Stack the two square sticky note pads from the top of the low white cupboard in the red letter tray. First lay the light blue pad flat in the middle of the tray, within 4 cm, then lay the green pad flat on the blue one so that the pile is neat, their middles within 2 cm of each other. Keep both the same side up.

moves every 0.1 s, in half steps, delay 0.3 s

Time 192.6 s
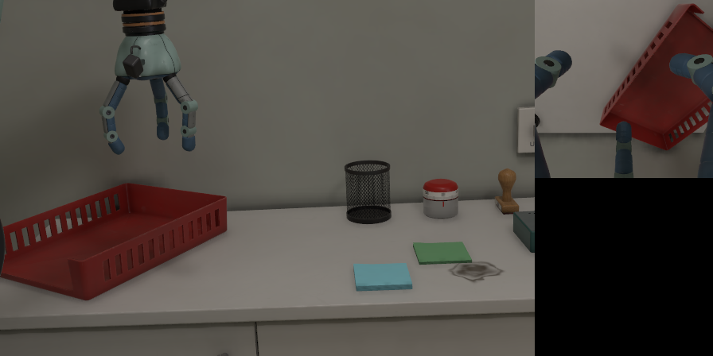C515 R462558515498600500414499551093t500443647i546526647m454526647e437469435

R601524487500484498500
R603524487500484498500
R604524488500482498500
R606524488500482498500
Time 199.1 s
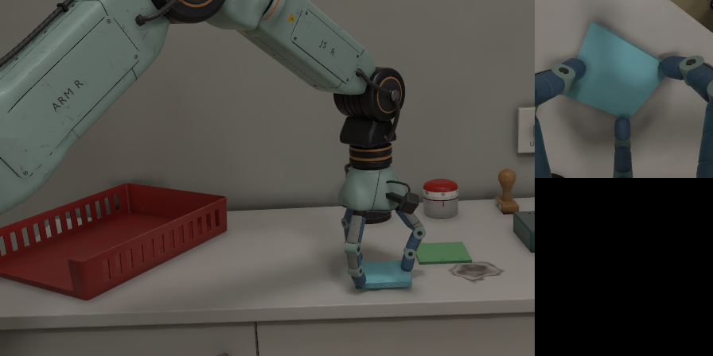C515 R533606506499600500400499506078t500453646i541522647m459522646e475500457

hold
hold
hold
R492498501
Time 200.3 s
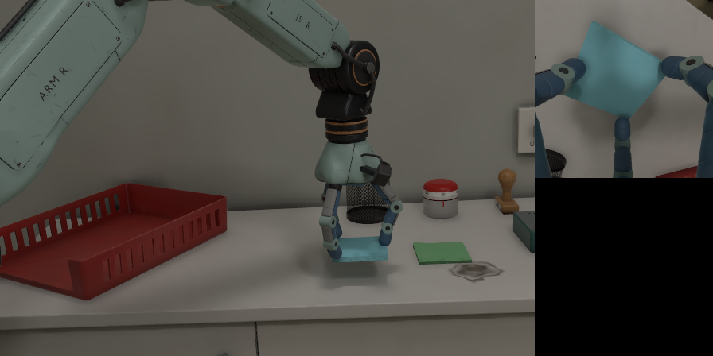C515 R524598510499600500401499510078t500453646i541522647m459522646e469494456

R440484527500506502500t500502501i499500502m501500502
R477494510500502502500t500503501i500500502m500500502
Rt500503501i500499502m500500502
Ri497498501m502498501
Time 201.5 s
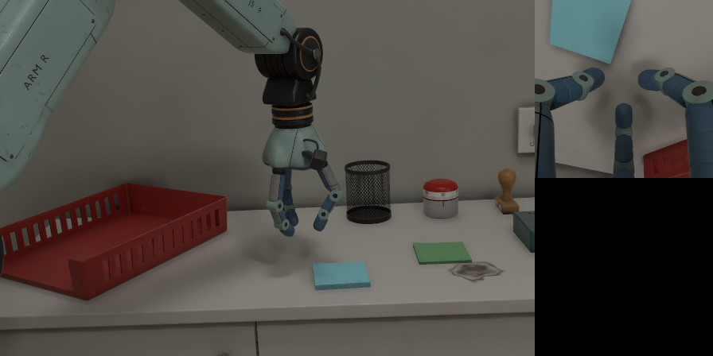C515 R507593517499600500402499518034t500472646i520511647m479512646e460488456

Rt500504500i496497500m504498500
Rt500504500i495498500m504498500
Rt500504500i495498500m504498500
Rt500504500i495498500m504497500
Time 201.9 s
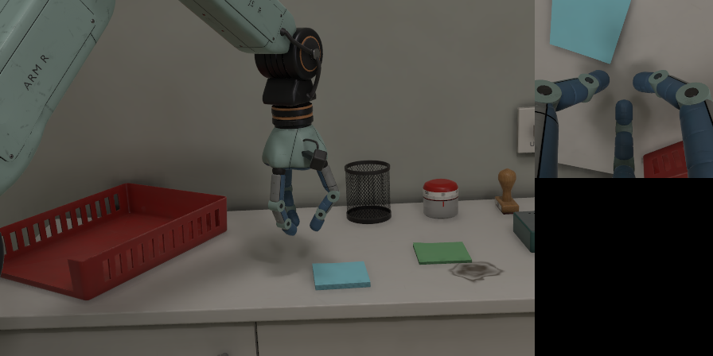C515 R507593517499600500402499518025t500477646i516509647m483510646e460488456

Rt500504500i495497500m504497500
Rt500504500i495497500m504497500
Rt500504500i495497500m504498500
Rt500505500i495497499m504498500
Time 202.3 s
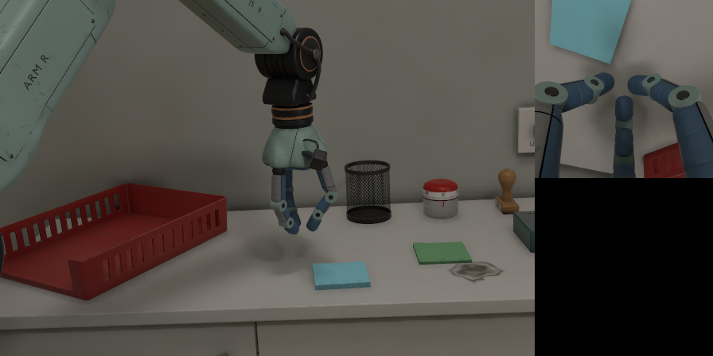C515 R507593517499600500402499518014t500482646i510506647m488507647e460488456

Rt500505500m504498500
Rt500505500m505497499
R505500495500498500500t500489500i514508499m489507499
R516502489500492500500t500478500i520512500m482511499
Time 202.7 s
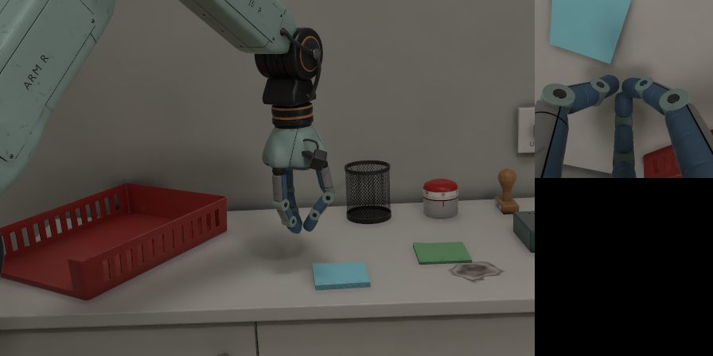C515 R507593517499600500402499518003t500487646i505503647m492505647e460488456

R527504481500486500500t500466500i531518500m470518500
R536506474500480502500t500465500i535520500m465520500
R540512471500478502500t500470500i530518500m470517500
R536522474500482502500
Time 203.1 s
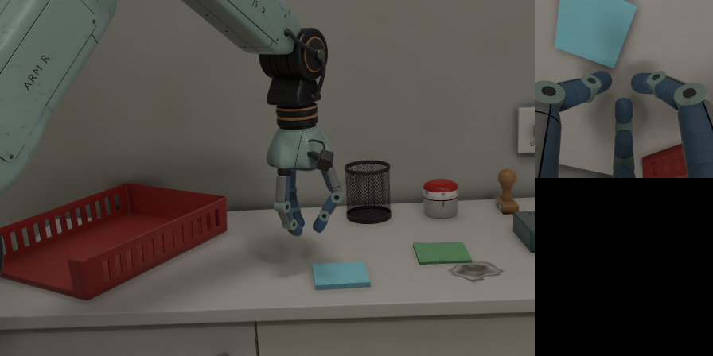C515 R510594515499600500401499512042t500468647i524513647m476514647e461488456

R525526482500488500500
R512526490i503502499
R504520497
R500510500
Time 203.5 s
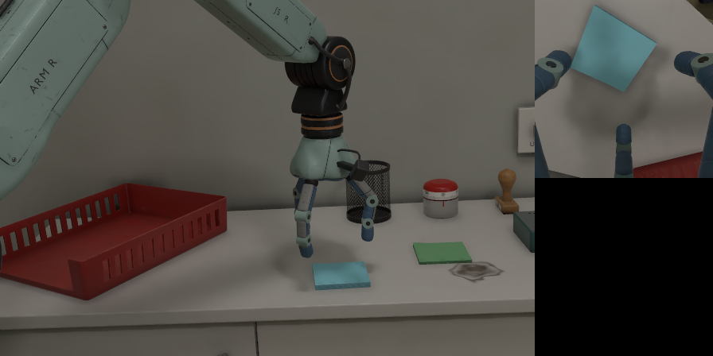C515 R517597510497600500400497500105t500439647i552530647m448530647e465490455

hold
hold
R500514500
R500530500500502500500
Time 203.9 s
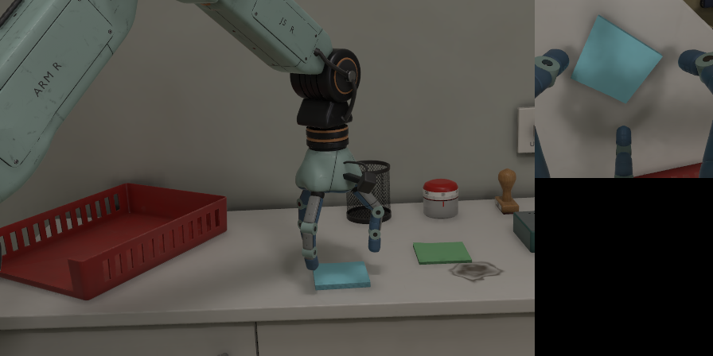C515 R518600509498600500400498499108t500438647i553531647m447531647e467492456

R500534500
R500532500500502500500
R500524500
R500518500
hold
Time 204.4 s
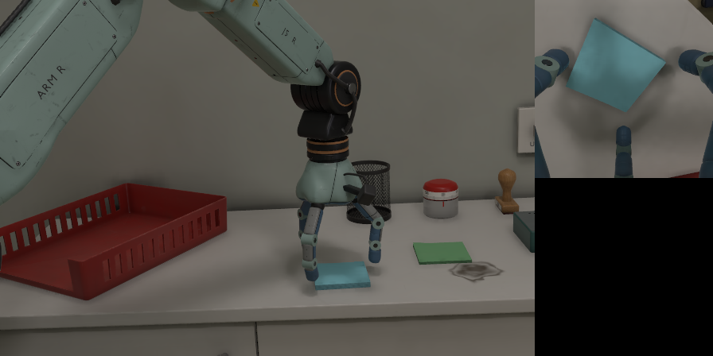C515 R518605509498600500400498499108t500438647i553531647m447531647e468494457

hold
hold
Rt500506500i496497500m504498500
hold
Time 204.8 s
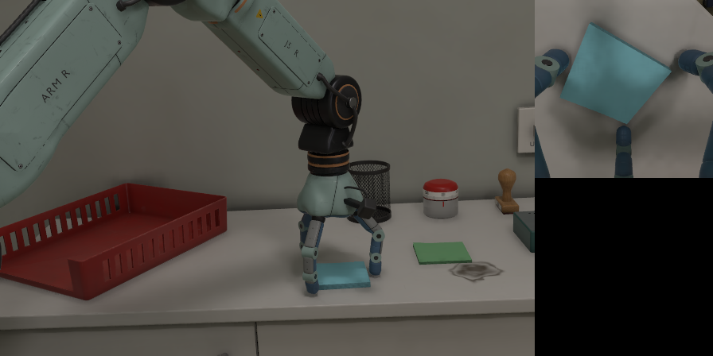C515 R518609509498600500400498500108t500438647i553531647m447531647e469496458

Ri495497500m504498500
Ri495497500m504498500
Ri495497500m504498500
Rt500497499i495497500m504498500
Ri495498500m504498500
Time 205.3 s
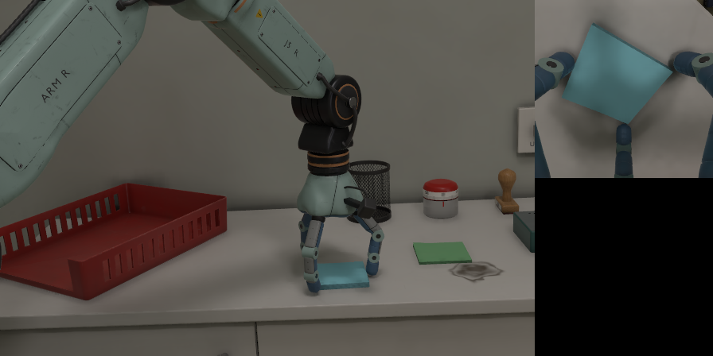C515 R518609509498600500400498500098t500443647i549528646m450529647e469496458

Rt500497500i495498500m504498500
Rt500504500i496498500
Rt500509500i493496499m508496499
Ri493496500
